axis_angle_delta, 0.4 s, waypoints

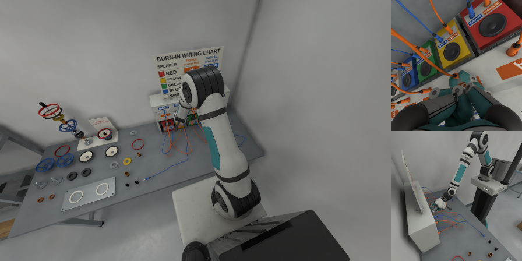R 710 42 179, 68 -10 -73, 73 1 68, 26, tips 0 40 58, -14 9 69, 11 3 140, -11 3 140, 11 0 74. Base. Camera 12 163 918, 57 -20 -80, -33 -94 0

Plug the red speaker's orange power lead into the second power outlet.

position: -0.2 -0.1 -0.1; rotation: -0.06 -0.94 -0.33 0.1; gripper: 1.1; thumb: 0.0 -0.2 2.2; index: 2.0 -1.1 -4.5; middle: -1.0 0.1 -0.3; ring: 0.9 0.3 -0.1; little: -1.6 0.5 -5.4
base: 0.0 0.0 0.0
